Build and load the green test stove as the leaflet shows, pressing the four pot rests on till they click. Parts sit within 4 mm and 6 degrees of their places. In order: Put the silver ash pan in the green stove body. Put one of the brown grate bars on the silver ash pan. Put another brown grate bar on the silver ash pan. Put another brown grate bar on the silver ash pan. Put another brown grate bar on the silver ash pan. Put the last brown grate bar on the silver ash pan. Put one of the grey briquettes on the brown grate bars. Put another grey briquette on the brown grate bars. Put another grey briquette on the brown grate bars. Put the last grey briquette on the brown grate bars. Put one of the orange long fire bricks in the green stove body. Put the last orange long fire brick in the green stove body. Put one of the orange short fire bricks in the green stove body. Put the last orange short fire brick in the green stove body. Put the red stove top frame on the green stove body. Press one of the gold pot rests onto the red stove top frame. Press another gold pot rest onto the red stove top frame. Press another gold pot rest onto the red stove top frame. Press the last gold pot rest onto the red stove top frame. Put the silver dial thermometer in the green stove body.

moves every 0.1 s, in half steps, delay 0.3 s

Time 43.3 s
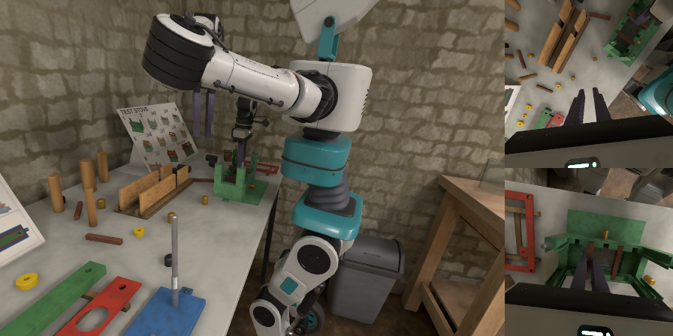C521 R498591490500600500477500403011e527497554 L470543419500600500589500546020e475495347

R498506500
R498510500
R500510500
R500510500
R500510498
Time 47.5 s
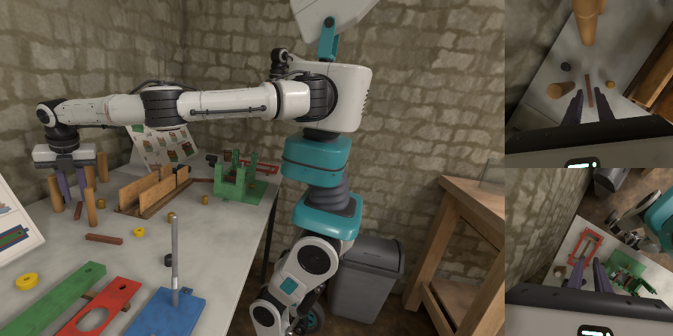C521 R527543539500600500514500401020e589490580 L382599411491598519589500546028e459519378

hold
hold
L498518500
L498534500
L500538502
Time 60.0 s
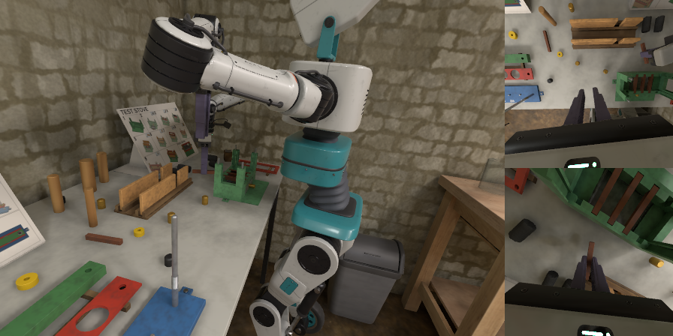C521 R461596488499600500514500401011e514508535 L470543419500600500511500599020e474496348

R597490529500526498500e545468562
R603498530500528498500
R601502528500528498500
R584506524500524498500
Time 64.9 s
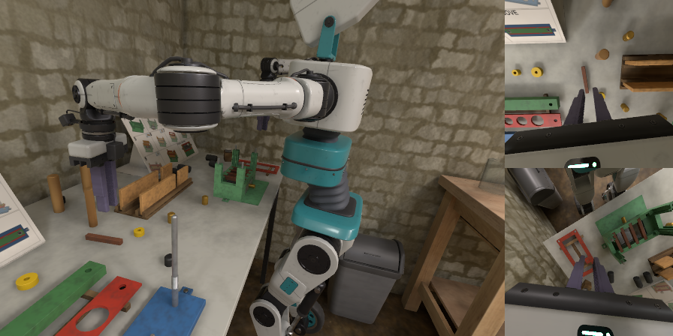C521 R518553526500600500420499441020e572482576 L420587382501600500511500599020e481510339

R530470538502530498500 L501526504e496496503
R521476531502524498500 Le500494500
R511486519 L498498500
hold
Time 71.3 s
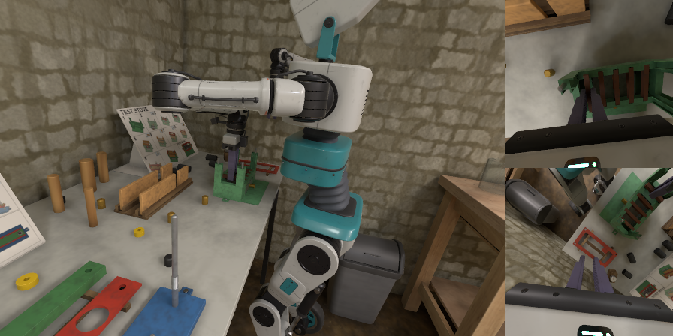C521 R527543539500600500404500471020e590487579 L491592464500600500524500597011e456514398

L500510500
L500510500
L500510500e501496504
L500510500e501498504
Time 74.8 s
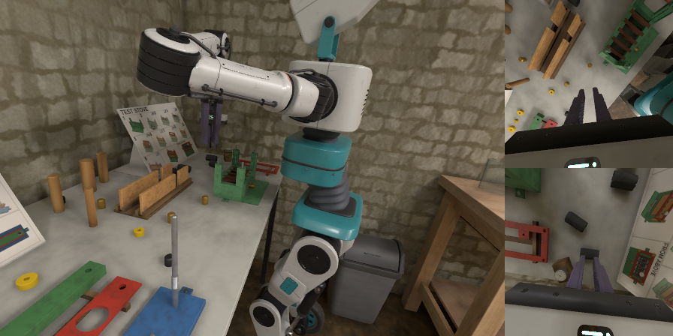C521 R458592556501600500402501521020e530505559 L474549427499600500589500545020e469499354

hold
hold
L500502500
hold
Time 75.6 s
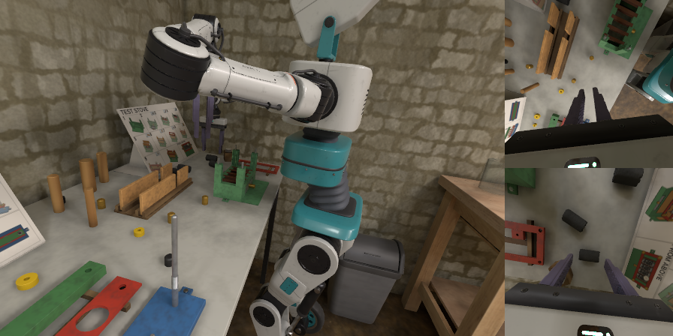C521 R458596556500600501402500520078e530507558 L470543419500600500596500529020e473499348

R500540500500500502500
R500524500
hold
hold
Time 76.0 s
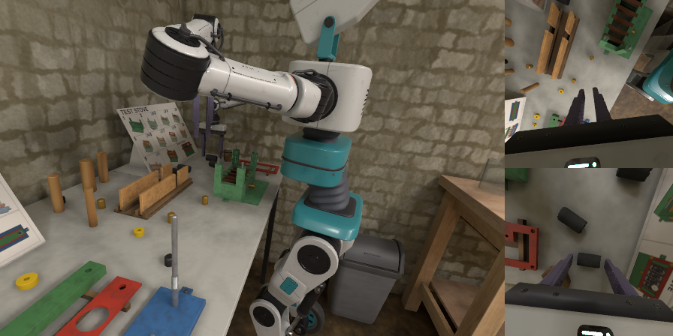C521 R458604556500600500402500519078e529512557 L470543419500600500596500529020e473499348

R500500500500500500475
hold
hold
hold
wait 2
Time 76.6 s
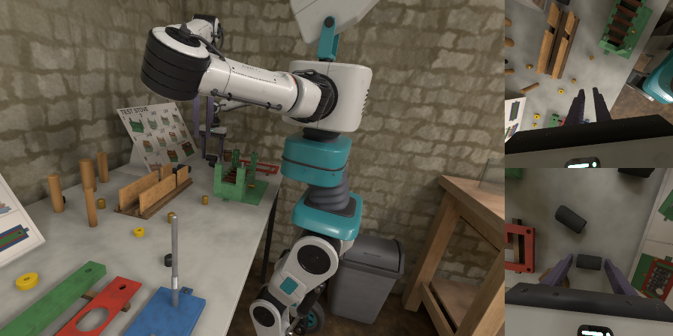C521 R458606556500600500402500520078e529513557 L470543419500600500596500529020e473499348

hold
hold
R500474500e503478504
R500446500 Le502494500
R500420500
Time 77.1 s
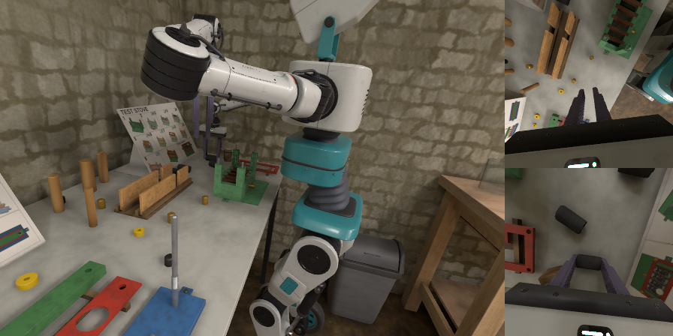C521 R458606556500600500402500520057e529513557 L470543419500600500596500529020e473499348

R502406498
R507398489
R515402478
R530418457
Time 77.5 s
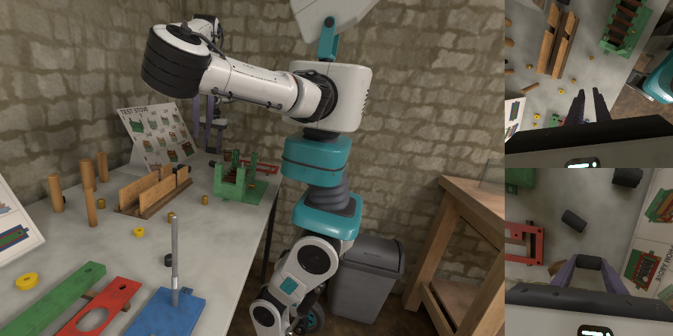C521 R458593556499600500402499520057e530506558 L470543419500600500596500529020e473499348

R544436437500502498500
R550456422e528456510
R553470418e523462507
R557480415498502498500e519468503
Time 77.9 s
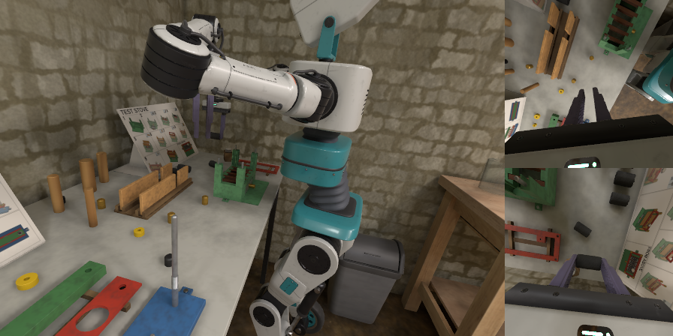C521 R463573549499600500402499520057e535494562 L470543419500600500596500529020e473499348

R556484413
R558486411
R556484411500502498500
R556484413
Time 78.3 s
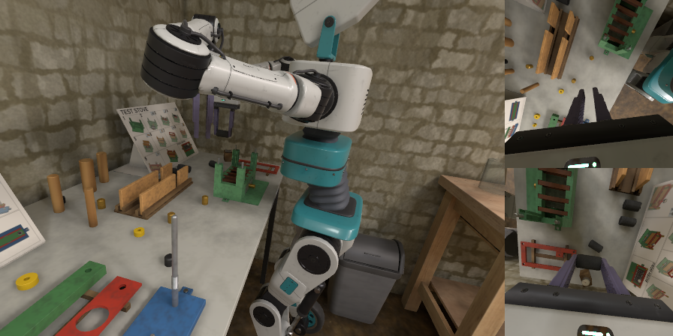C521 R475567530499600500402499521057e540486563 L470543419500600500596500529020e473499348

R556490413
R557500415498502500500
R553514420e480484475
R540536438e474496475
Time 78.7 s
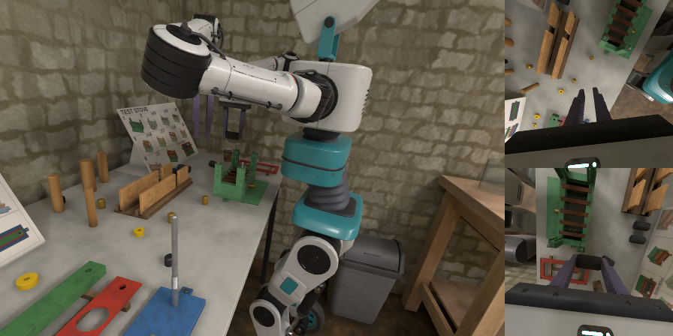C521 R487563511500600501403500522057e541480561 L470543419500600500596500529020e473499348

R525558460e471514480
R513574480
R503578494
R500568500
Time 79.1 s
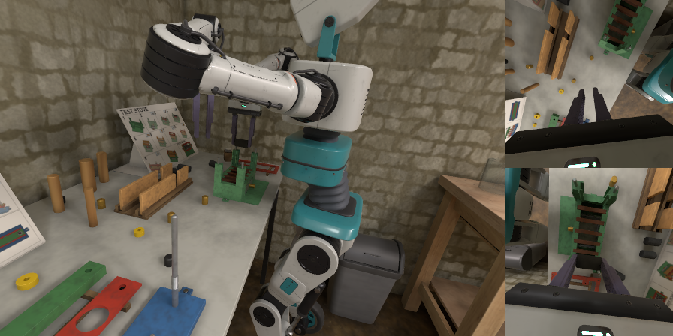C521 R497569496500600501403499523057e537477556 L470543419500600500596500529020e473498348

R500550502
R500524500
R500506500500500500500
hold
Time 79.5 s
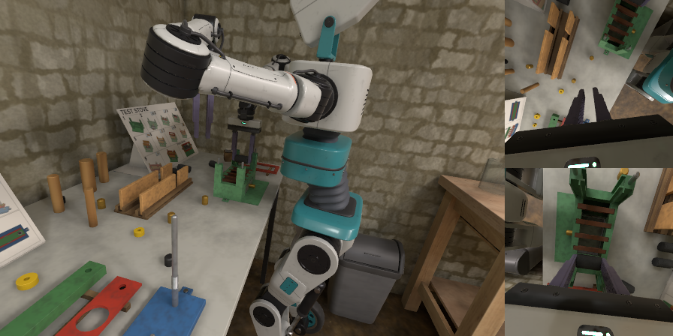C521 R498585494500600500403500523057e531485554 L470543419500600500596500529020e473499348

hold
R498514500
R500528500
R500530500
R500524500
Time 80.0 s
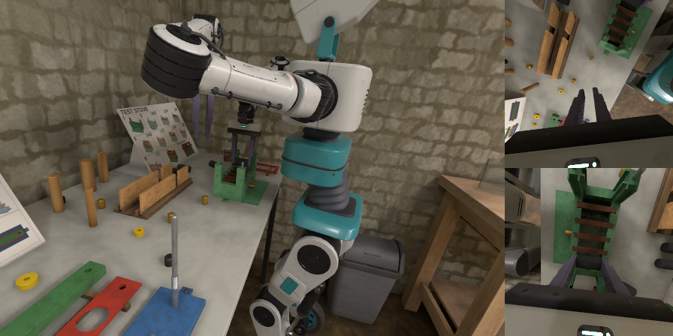C521 R498587494500600500403500523057e530486554 L470543419500600500596500529020e473499348

R500514498
hold
R500500500
hold
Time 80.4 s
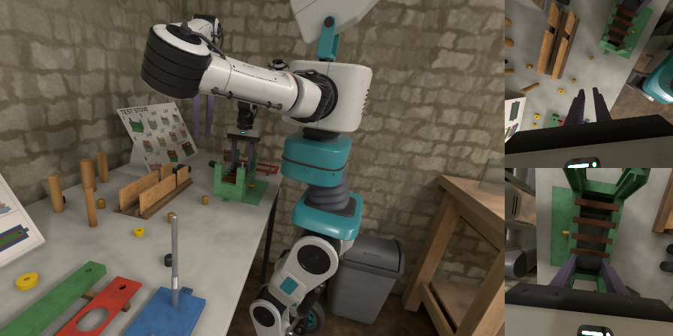C521 R498593494500600500403500523057e528490554 L470543419500600500596500529020e473499348

R500500500500500500511
hold
hold
hold
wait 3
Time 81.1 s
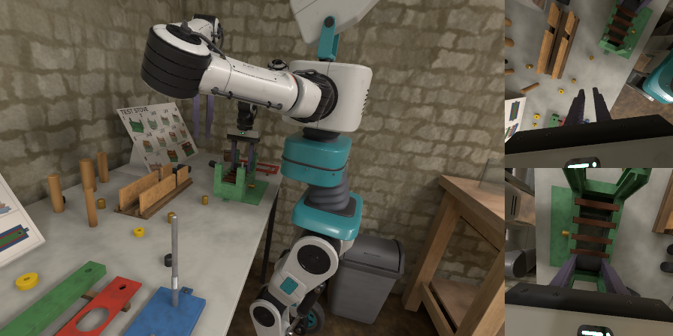C521 R498593494500600500403500523065e528490553 L470543419500600500596500529020e473499348

hold
R500474500
R500444500e517464504
R500420500e523454505
R498406502e529450508
R491410511500504500500
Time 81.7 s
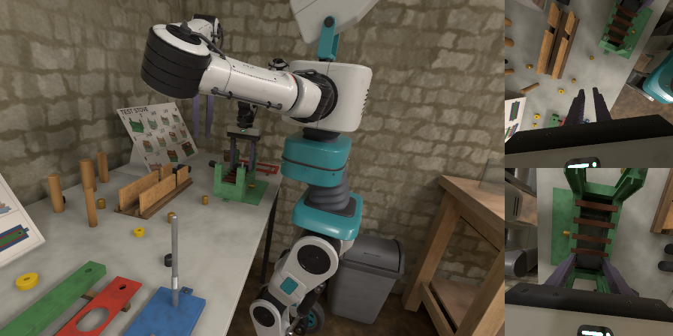C521 R498589494500600500403500523068e529489554 L470543419500600500596500529020e473499348

R481424523500508498503
R460448546500514498500
R444472564500520500504
R441494571500522500500
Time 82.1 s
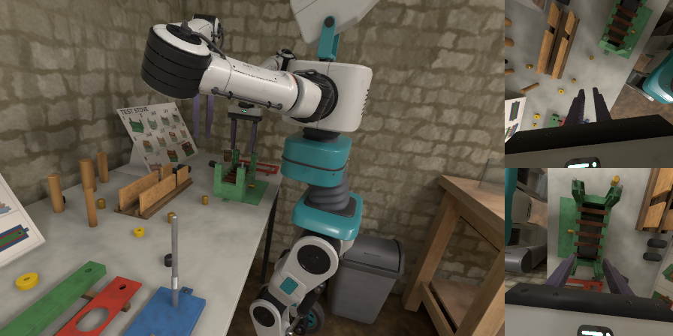C521 R497570496499600500403500525068e535479555 L470543419500600500596500529020e473498348

R443506569502520500503
R441514569502520500500e494514503
R437518571502522500500e492516501
R438528573500524502500e486526500
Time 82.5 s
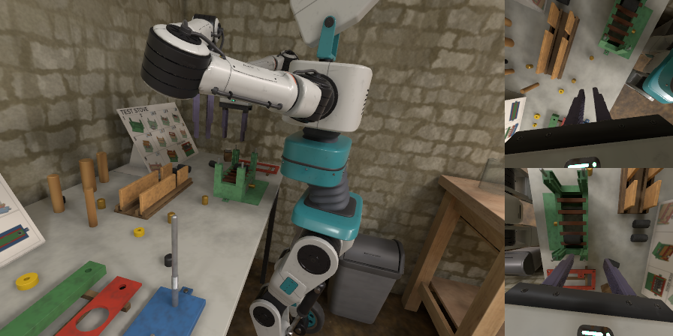C521 R485565509500600499408501539075e539479559 L470543419500600500596500529020e473499348

R439542571500522502503
R450560558502516502500
R465576539502512502500
R483584521
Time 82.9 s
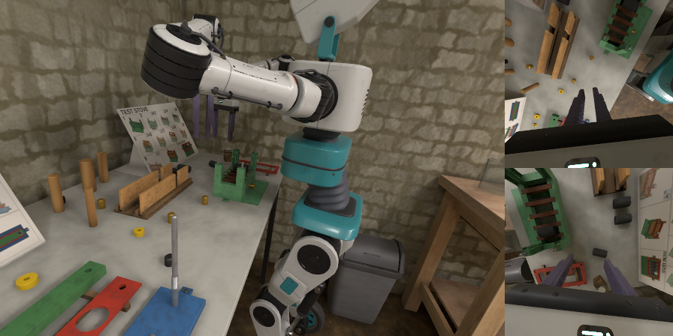C521 R472570525501600499416501554078e537484560 L470543419500600500596500529020e473498348

R495584507
R500570500
R500550498
R498526498
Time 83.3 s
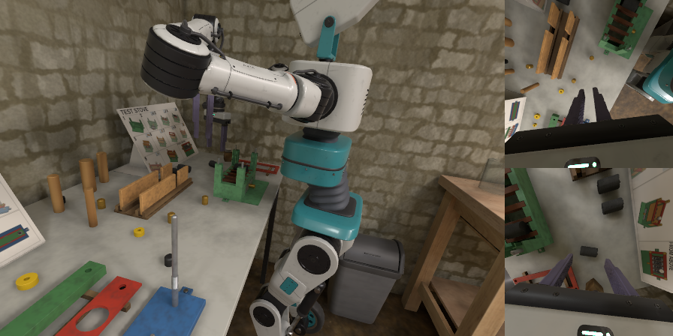C521 R466586533501600500420501560078e532494559 L470543419500600500596500529020e473499348

hold
R500500500
hold
R500502500
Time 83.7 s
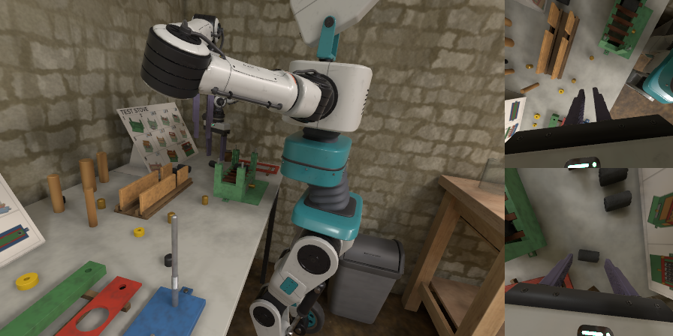C521 R465596533500600500420500560078e530500558 L470543419500600500596500529020e473498348

R500522498500502500500
R502542498
R502548500e489522491
R500540500e493514493
R500524500
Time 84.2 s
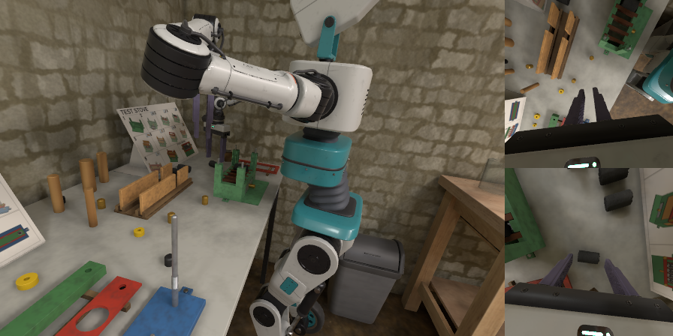C521 R465599532500600500421500561078e530501558 L470543419500600500596500529020e473498348

R500508500
hold
R500498500500500500475
hold
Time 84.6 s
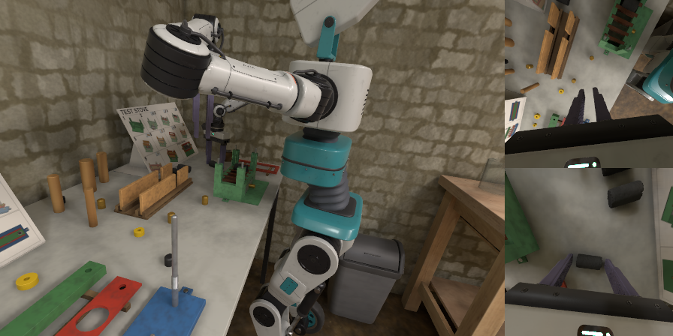C521 R466606532500600500421500561078e528505557 L470543419500600500596500529020e473498348

hold
hold
hold
hold
hold
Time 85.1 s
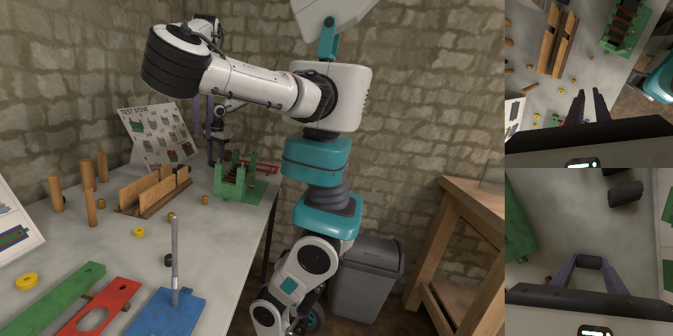C521 R466606532500600500421500561057e528505557 L470543419500600500596500529020e473499348

hold
R500476500
R500450500
R500424500
R502408498
R507400491500498498500
R514404482500494498500
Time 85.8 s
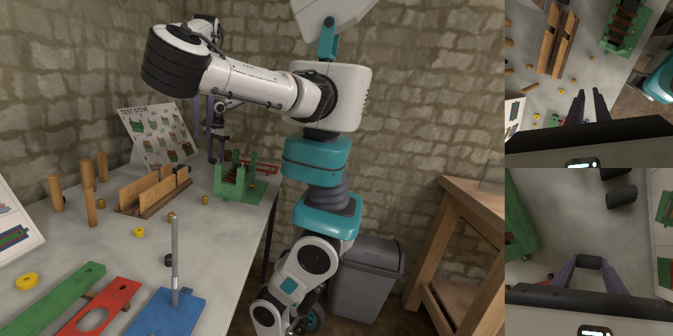C521 R466601532500600500421500561057e529502557 L470543419500600500596500529020e473499348

R525416462500490500500
R537432444500486500500
R545450431500484498500e511458492
R548464427500482498500e504464487
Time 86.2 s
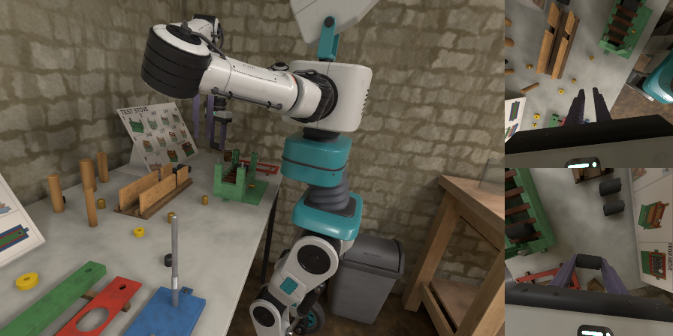C521 R467580530500600500419500559057e533491559 L470543419500600500596500529020e473499348

R548474425500480498500e502472488
R550480424498480498500
R552484422498480498500
R551486420500480500500
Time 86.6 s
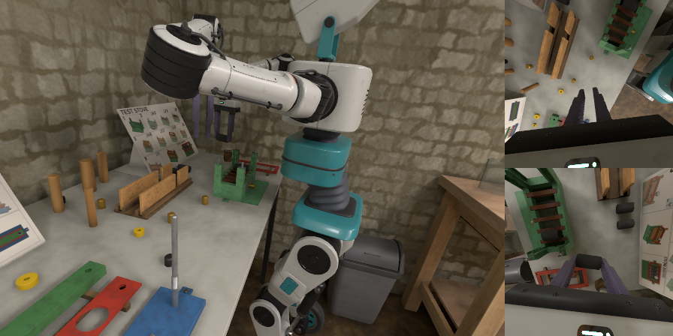C521 R476568516500600501413499549057e536482558 L470543419500600500596500529020e473499348

R553498418500480500500
R550512424500480498500
R537536444498486498500
R522556467498492500500e475516481
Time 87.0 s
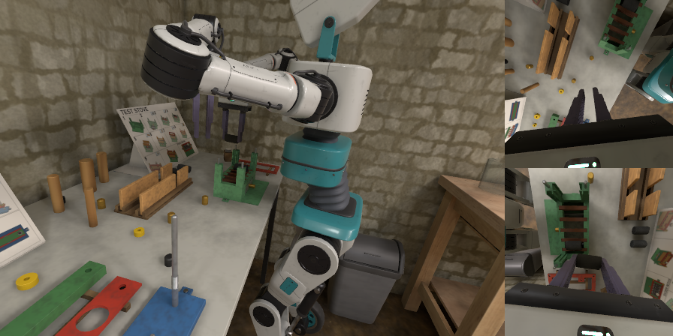C521 R488564499500600500406500535057e535477554 L470543419500600500596500529020e473499348

R512572484e476524485
R503576495e477534491
R500566500e481534495
R498546500e487524496
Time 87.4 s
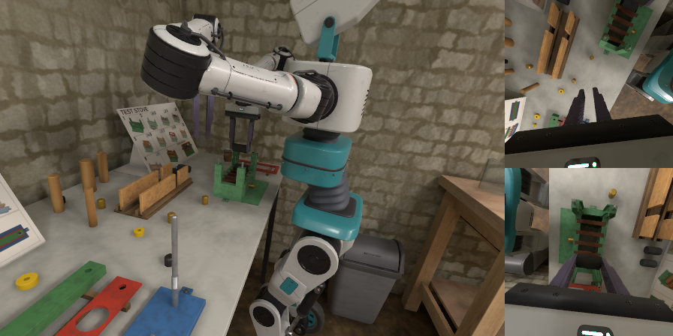C521 R496571486500600500403500524057e529478548 L470543419500600500596500529020e473499348

R500524500e494512497
hold
hold
hold
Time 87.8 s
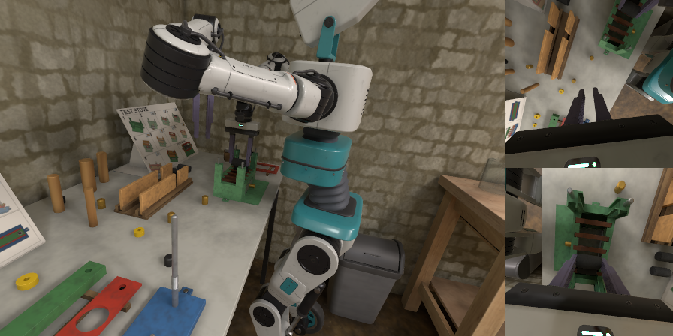C521 R496585486500600500403500524057e525485547 L470543419500600500596500529020e473499348

hold
R498514500500498500500
R498528500
R500530500
R500524500
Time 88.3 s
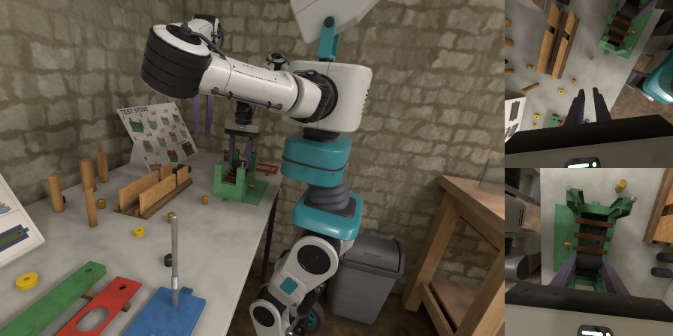C521 R496586486500600500403500524057e525485547 L470543419500600500596500529020e473499348

R500514500
hold
hold
R500500500500500500511
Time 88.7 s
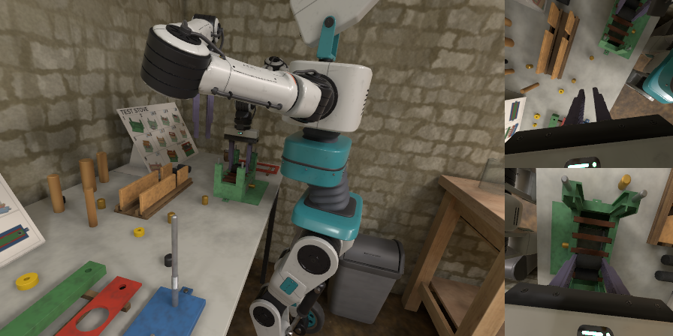C521 R496592486500600500403500523057e523489546 L470543419500600500596500529020e473499348

hold
hold
hold
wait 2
R500476500
